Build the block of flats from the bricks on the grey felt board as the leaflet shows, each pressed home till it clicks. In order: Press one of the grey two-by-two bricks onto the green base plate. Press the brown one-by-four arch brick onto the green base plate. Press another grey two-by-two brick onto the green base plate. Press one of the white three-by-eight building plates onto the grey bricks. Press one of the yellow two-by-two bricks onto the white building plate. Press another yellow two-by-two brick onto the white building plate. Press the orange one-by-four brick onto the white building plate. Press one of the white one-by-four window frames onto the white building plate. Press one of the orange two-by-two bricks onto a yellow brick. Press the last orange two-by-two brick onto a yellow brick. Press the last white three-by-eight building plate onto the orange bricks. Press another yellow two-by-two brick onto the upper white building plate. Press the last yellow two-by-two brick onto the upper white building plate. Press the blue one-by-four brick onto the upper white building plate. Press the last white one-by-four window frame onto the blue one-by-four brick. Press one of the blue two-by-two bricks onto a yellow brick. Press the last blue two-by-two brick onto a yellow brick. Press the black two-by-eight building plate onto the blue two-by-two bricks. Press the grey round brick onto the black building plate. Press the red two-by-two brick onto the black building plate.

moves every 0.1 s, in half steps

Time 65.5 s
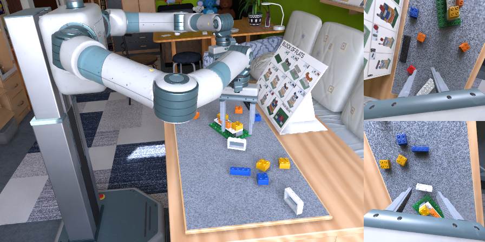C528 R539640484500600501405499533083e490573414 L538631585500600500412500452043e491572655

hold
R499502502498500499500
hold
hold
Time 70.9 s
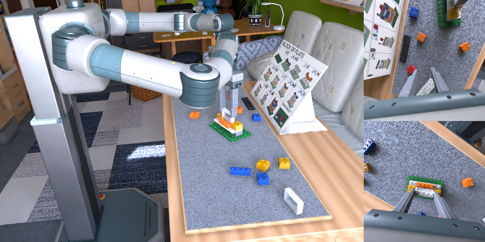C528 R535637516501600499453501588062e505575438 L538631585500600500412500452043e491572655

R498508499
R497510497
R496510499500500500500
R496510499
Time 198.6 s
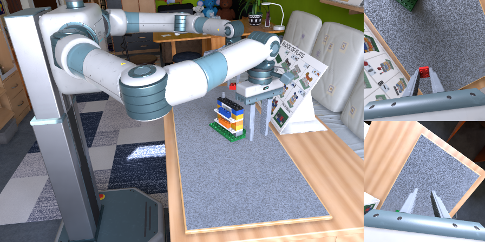C528 R547622445500600500412500452043e476562399 L551638591501600500405501530030e492572653

L480424377499462502500
L476438366499460502500
L475448360499458502500
L475450360500456500500
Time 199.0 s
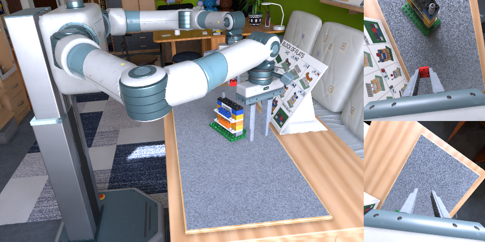C528 R548622445500600500412500452043e476562399 L547627569500600500400500507030e499566639

L477450359500454500500
L474450359498454499500
L474450359498456499500
L475452360498458499500
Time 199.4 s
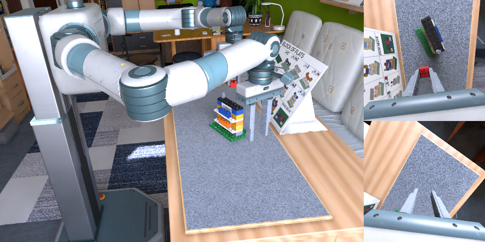C528 R548622445500600500412500452043e476562399 L544618544500600500402500480030e505562619

L475458357498460499500
L477468362498462499500
L479498381498468499500
L482530412498476499500
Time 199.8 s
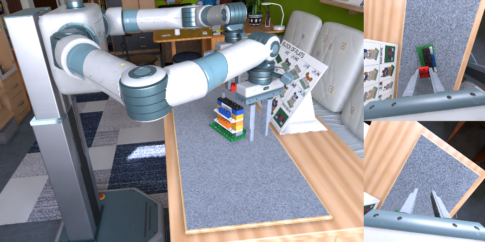C528 R547622445500600500412500452043e476562399 L540613520500600500409500458030e506558597

L488548451498486499500
L495548481
L498532496
hold
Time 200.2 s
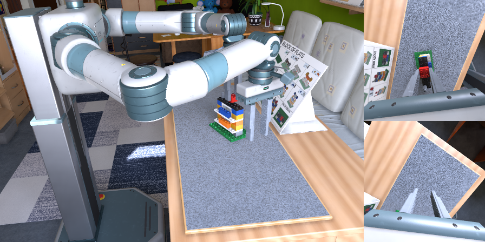C528 R548622445500600500412500452043e476562399 L539621514500600500412500453030e505562592

hold
hold
L497498503
hold
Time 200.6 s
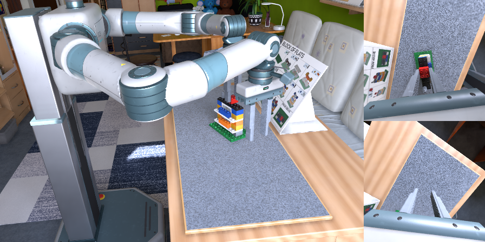C528 R547622445500600500412500452043e476562399 L539622513500600500412500453030e505563592

hold
L497498503
L496498505
hold
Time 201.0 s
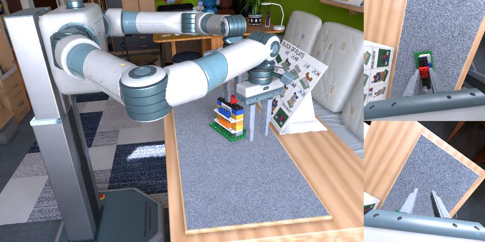C528 R547622445500600500412500452043e476562399 L539622514500600500412500453030e506563592

hold
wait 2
L499500502
L499502502
L499504502
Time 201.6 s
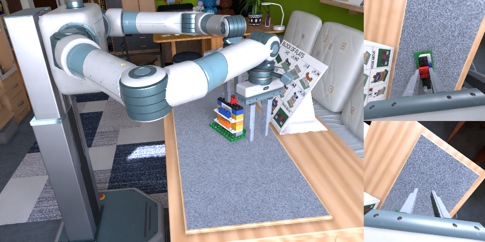C528 R547622445500600500412500452043e476562399 L539622514500600500412500453030e506563592

L497506500
L497506500
hold
hold
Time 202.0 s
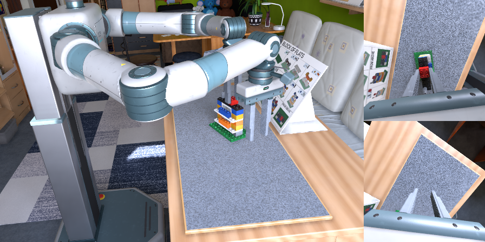C528 R547622445500600500412500452043e476562399 L539623514500600499412500453030e505564592

L497500503
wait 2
L497506503
L497512503
L497516503
L497518503
hold
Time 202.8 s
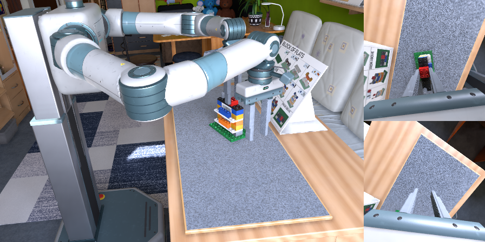C528 R547622445500600500412500452043e476562399 L539624514500600499412500453030e505564592

L497514503
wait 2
L497506503
L497500503
L497498503
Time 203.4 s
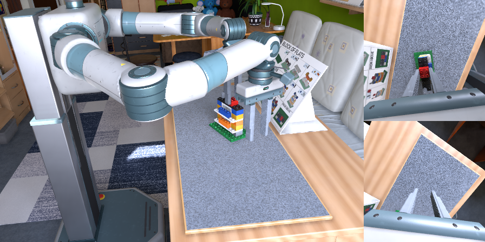C528 R548622445500600500412500452043e476562399 L539624514500600499412500453030e505564592

L497498503500500500513
hold
hold
hold
L497492503
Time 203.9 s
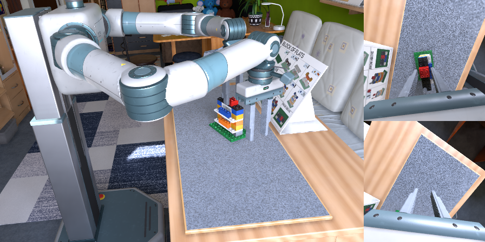C528 R547622445500600500412500452043e476562399 L539624514500600500412500453043e505564592

L497476503
L495454503
L475426508
L452412515
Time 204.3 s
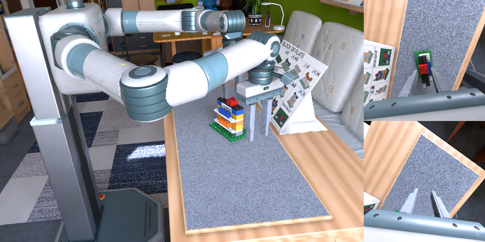C528 R548622445500600500412500452043e476562399 L537616514500600499412500453043e506560593

L427418525e502442538
L414442532502500501537e500450547
L421464530
L436480525
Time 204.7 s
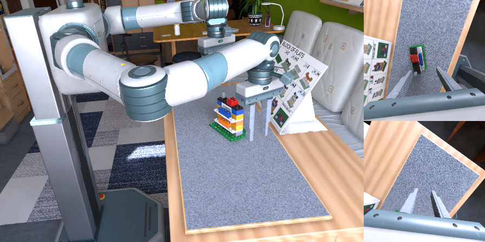C528 R547622445500600500412500452043e476562399 L524606519501600500412501453080e506552601

L461488512
L481494508
hold
L497498503500500500500
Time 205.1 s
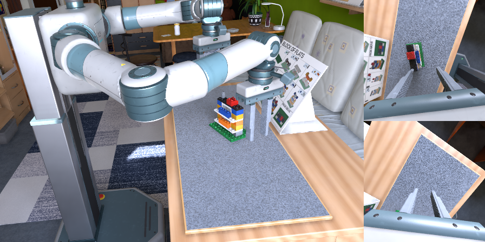C528 R548622445500600500412500452043e476562399 L521605520500600500412500453080e506551603

hold
hold
hold
hold
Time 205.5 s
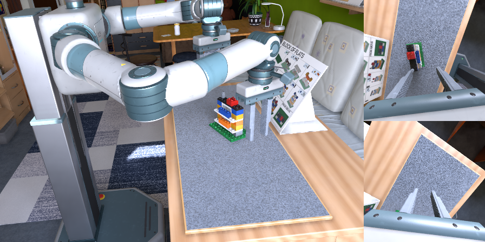C528 R547622445500600500412500452043e476562399 L521605520500600500412500453080e506551603

hold
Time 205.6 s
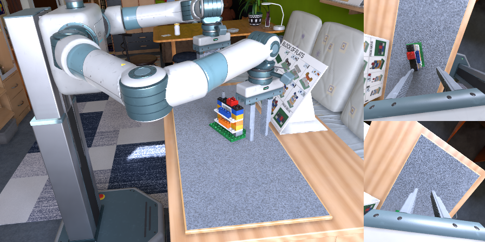C528 R548622445500600500412500452043e476562399 L521605520500600500412500453080e506551603

hold
hold
hold
hold
hold
hold
hold
hold
L496498502
done
